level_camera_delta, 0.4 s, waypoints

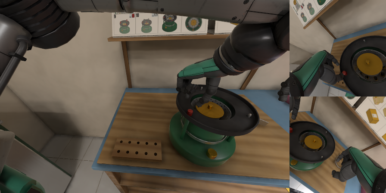R 370 181 193, 1 100 0, -4 0 100, 21, tips 15 22 124, 15 72 126, 6 43 74, -10 40 66, -21 39 59. L 136 193 239, 1 100 0, 46 0 -89, 17, tips 15 -25 124, 15 -69 126, 6 -43 74, -10 -40 66, -21 -39 60. Base. Head 17 29. Camera 464, -2 60 80, 100 4 0

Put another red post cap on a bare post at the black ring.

R506503501500500501499t500500500i500500499m500499500r499500500l500500500 L506502501500500501500t500501500i500500500m500500500l500500500 B544419584
